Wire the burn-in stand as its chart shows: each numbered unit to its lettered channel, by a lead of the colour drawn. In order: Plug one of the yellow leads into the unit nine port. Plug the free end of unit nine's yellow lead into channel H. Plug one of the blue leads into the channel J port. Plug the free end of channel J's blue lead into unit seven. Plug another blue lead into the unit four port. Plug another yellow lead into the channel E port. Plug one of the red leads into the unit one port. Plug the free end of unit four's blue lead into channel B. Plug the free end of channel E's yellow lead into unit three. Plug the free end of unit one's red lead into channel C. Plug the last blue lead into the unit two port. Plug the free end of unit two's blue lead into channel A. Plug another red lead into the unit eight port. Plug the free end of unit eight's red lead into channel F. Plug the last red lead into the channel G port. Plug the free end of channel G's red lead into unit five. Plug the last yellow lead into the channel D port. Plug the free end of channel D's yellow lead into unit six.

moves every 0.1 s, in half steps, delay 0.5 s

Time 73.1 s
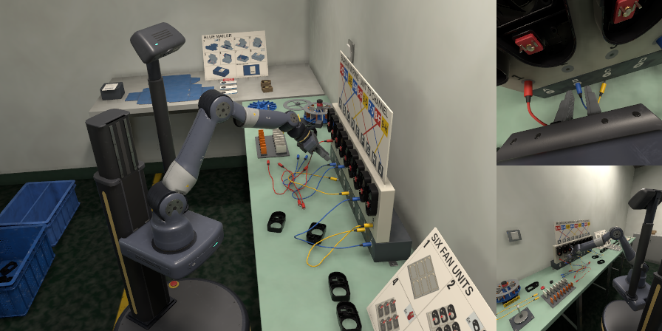C530 R569717641569573500500500400023e465640598

R504536482500516500500
R502528490500508500500
R500516496
R499508498
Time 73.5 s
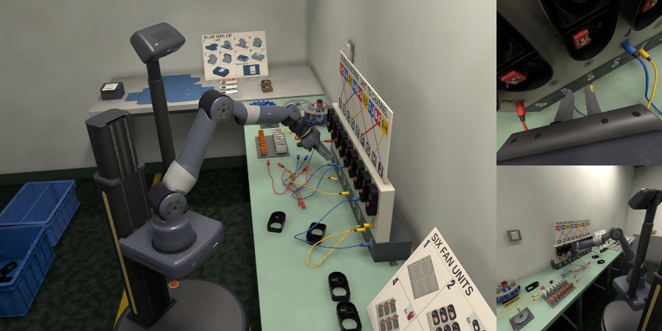C530 R570715633564575484475500403023e467641600

hold
hold
R499498498
hold
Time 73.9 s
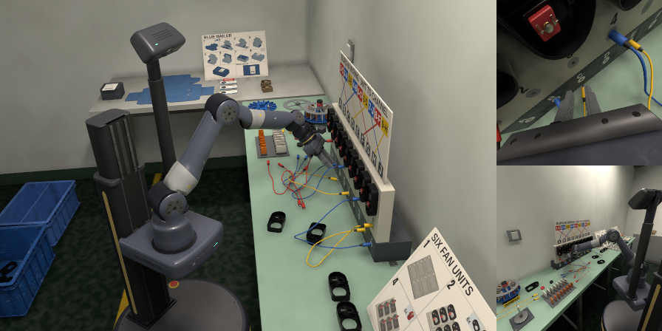C530 R572723629561575475462500407023e471645602

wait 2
R501512497497500495500
R506528495495502487500
R508544494495502485500
R507550496495500485500
R504542498
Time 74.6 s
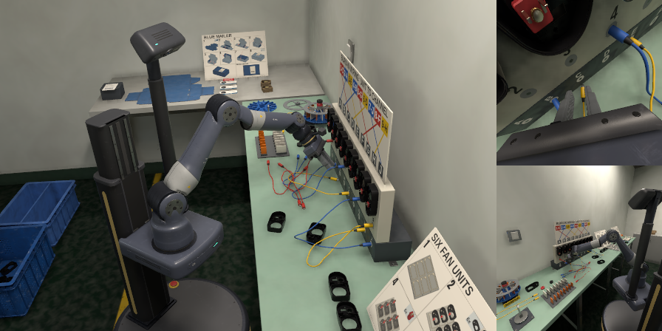C530 R572724629561575475462500407023e472646602

R499526498
R498510496
R497504499
hold
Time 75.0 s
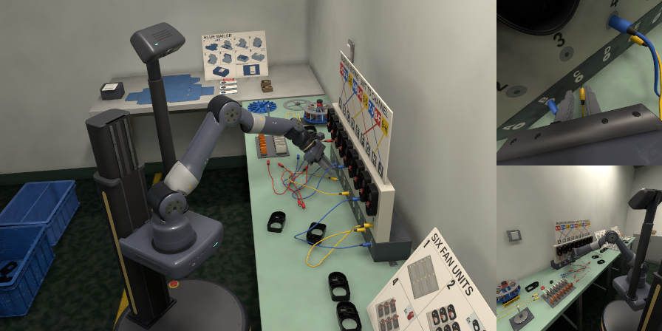C530 R573730628566570472461500408023e473648604

R499500498500500500477
hold
hold
hold
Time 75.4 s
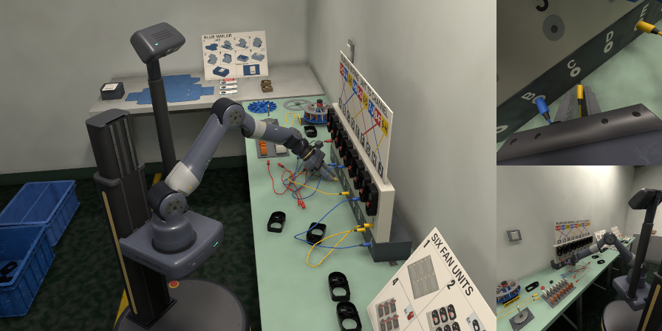C530 R574736628569567472462500408023e475651606

hold
R500500500
hold
hold
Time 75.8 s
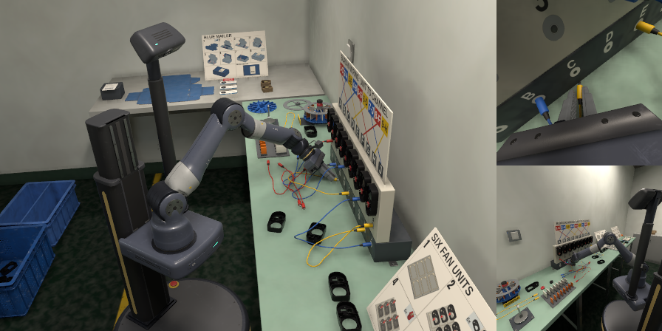C530 R574736628569567471461500408012e475651606

R500480500
R498456501500498500500
R491428496499488498500
R479412490500478500500
R471404488500470500500
R469402487500466500500
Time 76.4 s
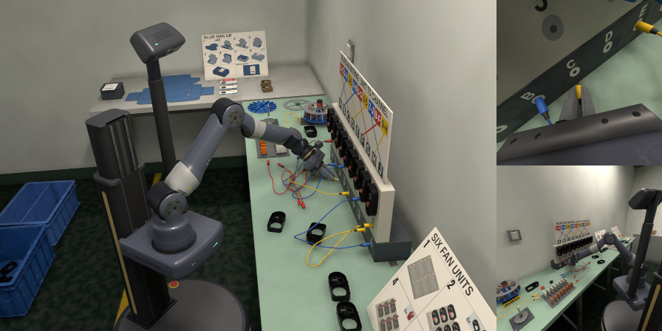C530 R574736628569567471461500408011e475651606

R466414486500464500500
R469436487500466500500
R492478488500474500500
R517518494501484502500
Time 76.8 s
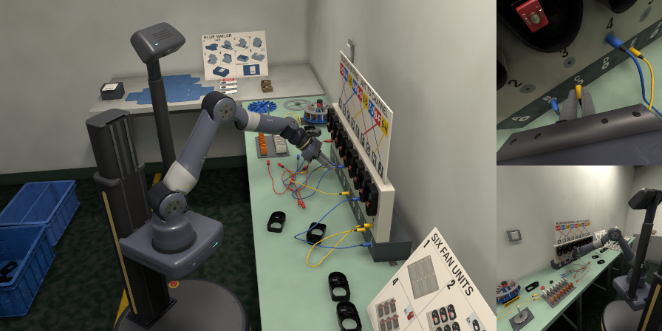C530 R571720627572567480473500404011e468643600

R528530497501492502500
R524520499
R515510499
R506504499
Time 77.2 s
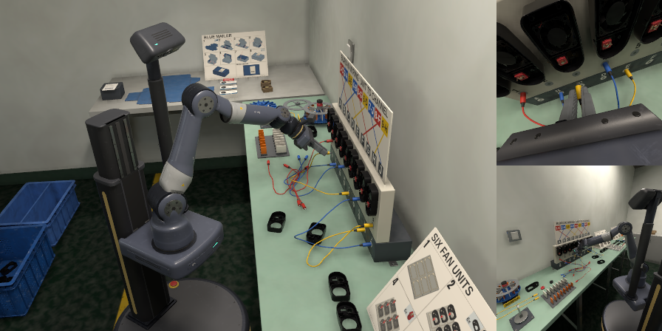C530 R564704624575566498498500400011e455631588

hold
hold
hold
hold
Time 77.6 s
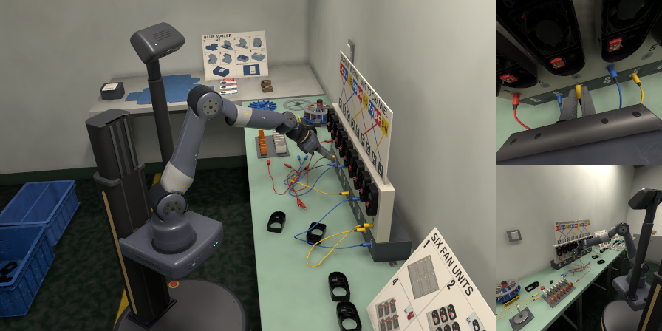C530 R570709624574567503504500400011e459632588

R504498500
R509498500
R511500499
R511500499
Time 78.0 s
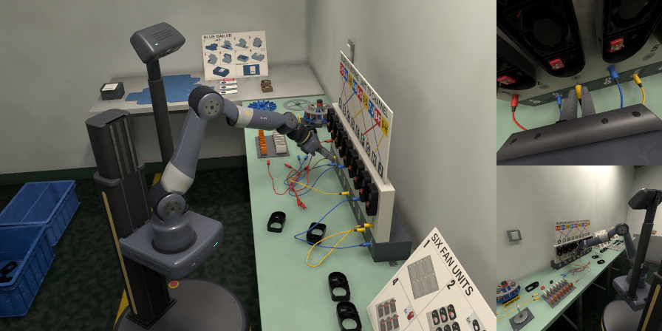C530 R570710624574567503503500400011e460633588

R513498500
R513496500
R515498499
R520498499
hold
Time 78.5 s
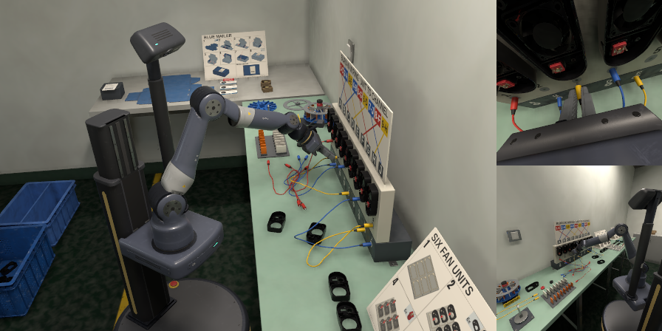C530 R572710624574567503503500400011e461634589

hold
hold
hold
hold
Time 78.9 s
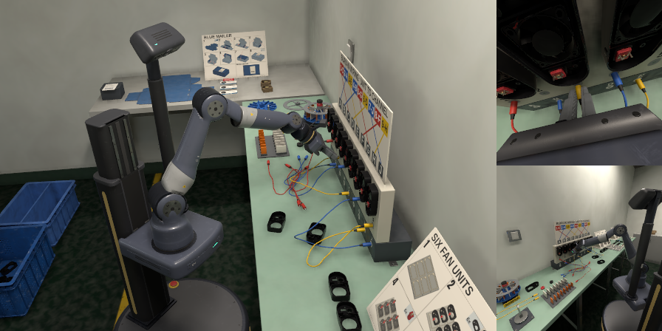C530 R574710624573568502503500400011e463635589

hold
R504498498
R502498499501498497512
hold
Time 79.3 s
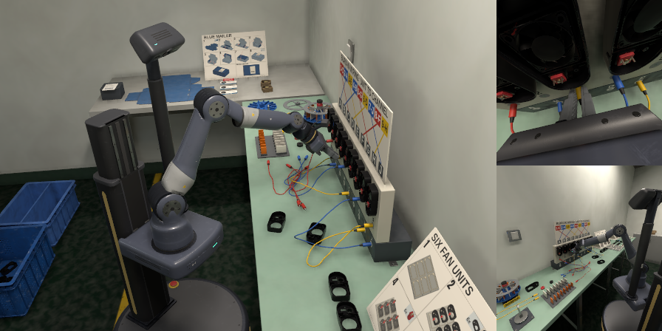C530 R576710624573568502503500400011e464635589

hold
hold
R495494498
R483484497
R468470498
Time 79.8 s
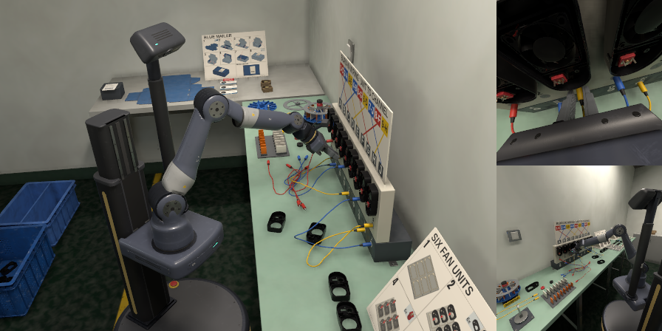C530 R576710624574567503504500400021e464635589

R451464505500492500500
R444468513499484503500
R455486523499474503500
R471506531500466504500
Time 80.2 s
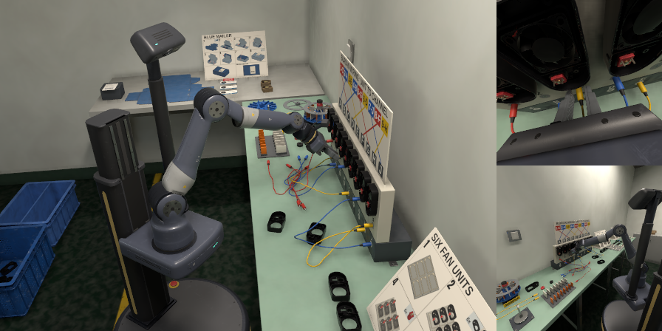C530 R575709624574567503504500400023e464635589

R479510533500464504500
R479504533499464503500
R477500534497462504500
R477500534498462505500
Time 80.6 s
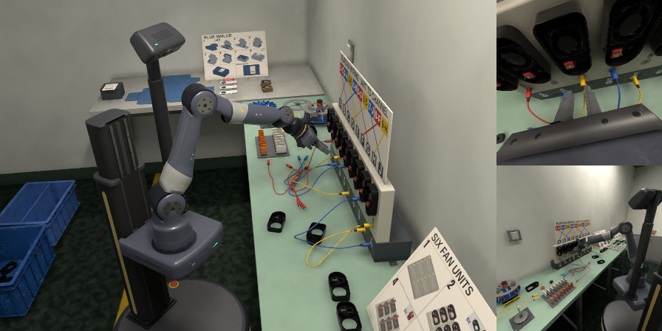C530 R565702626573568509513500401023e455630586

R479500533500464504500
R476500532499464503500
R474502533497462504500
R476506532497462504500
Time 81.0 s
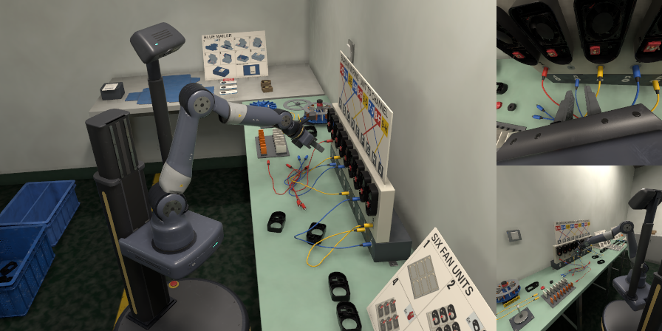C530 R560704634566570528539500408023e453629584

R477522530496462502500
R474540529496462502500
R477562525497468504500
R483572520498476501500
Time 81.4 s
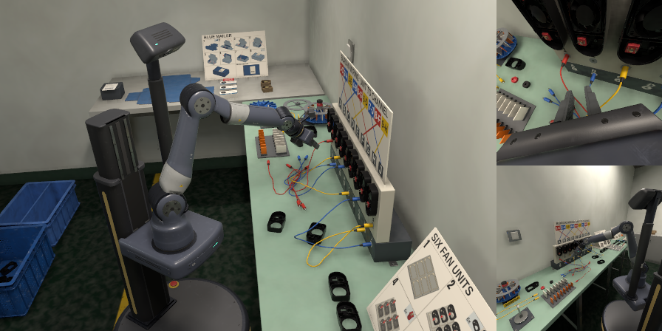C530 R555705642554572544563500422023e454629584

R488560513500484500500
R493538504500492500500
R496520500
R497508499500498500500
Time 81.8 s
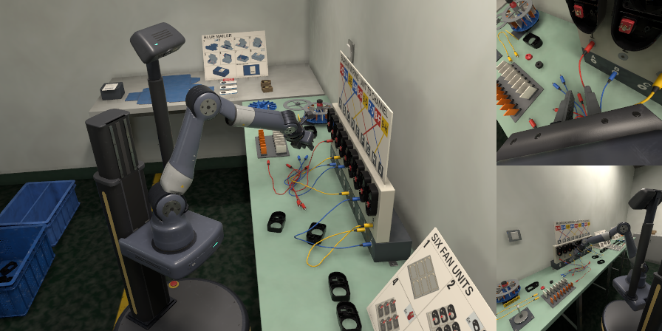C530 R551711649538574555582500443023e458631585

hold
hold
hold
R500502500495500503500
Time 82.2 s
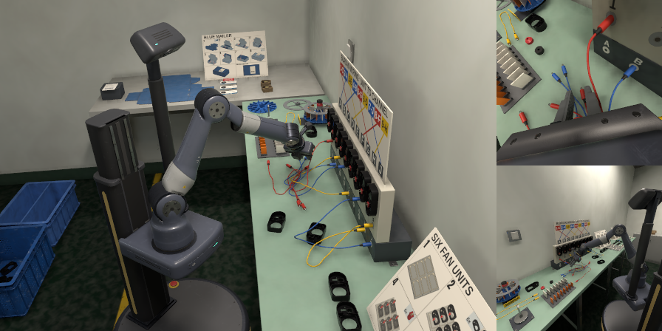C530 R549723651532575558588500452023e464635588

R501508502489500505500
R502516504484498508500
R504520503480496510500
R505520502479498511500
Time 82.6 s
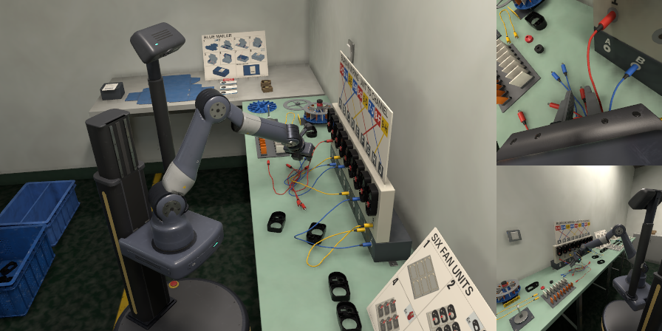C530 R549724651532575558588500452023e465636588

R504522500479498511500
R503528501482498509500
R501532502488498506500
R500526500495500503500
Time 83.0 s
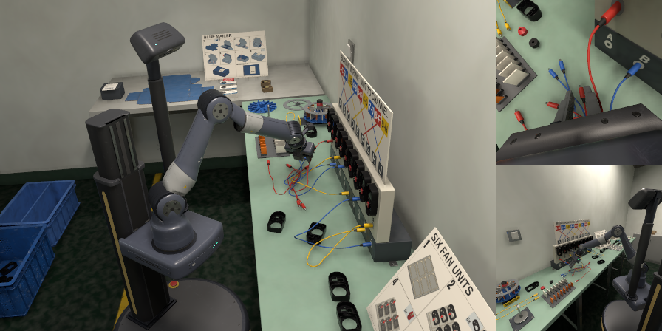C530 R549727652527581551588500453023e466637590

R499518498
hold
R499502498
hold
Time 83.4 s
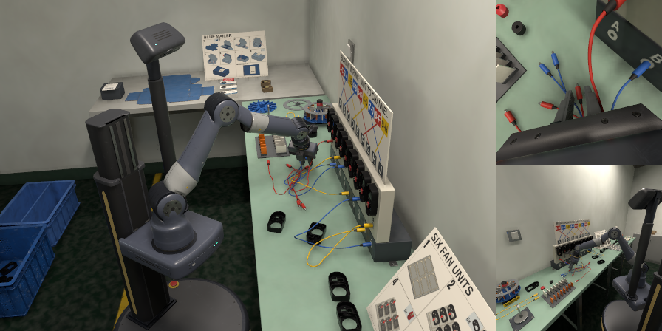C530 R550733653520590539589500455023e471642594

R499498498500500500477
hold
hold
hold
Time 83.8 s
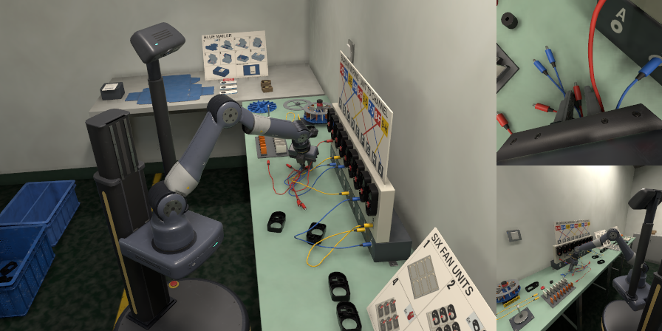C530 R550736653519590538589500455023e473644596

hold
hold
hold
hold
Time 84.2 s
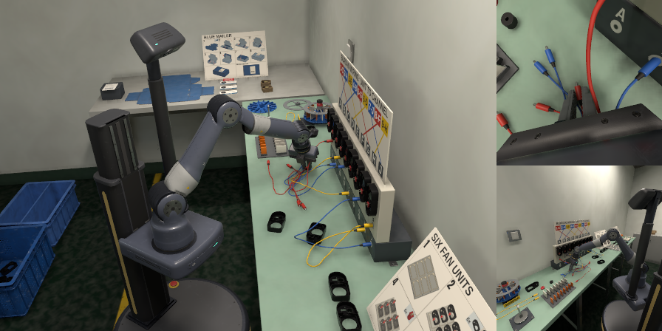C530 R551736652519591538589500455011e473644596

R497480499
R499460498500502500500
R503450489504512498500
R510452479505522497500
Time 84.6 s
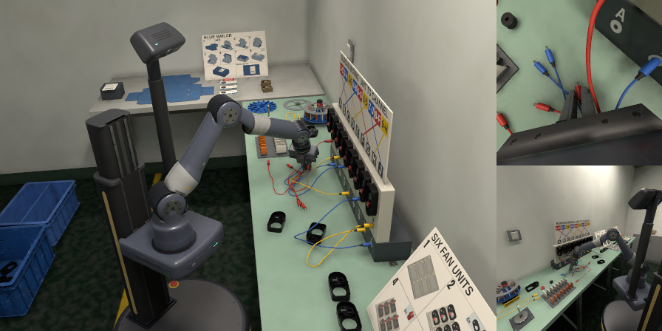C530 R551736652519591538589500455011e473644596

R513462473506530495500
R514478470506534495500
R513486469508534494500
R514490470507534492500
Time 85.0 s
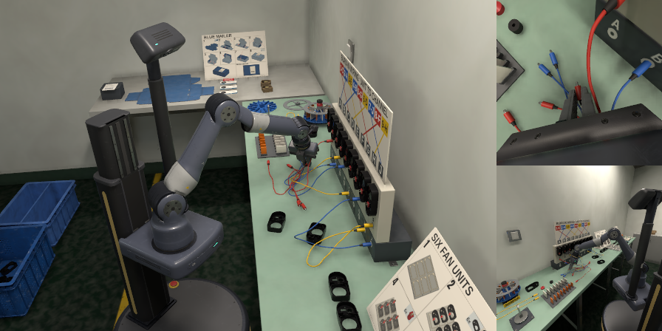C530 R551731652520590538588500453011e472643595

R513492469505534493500
R515492468505534493500
R515492468505534493500
R514492466504534491500
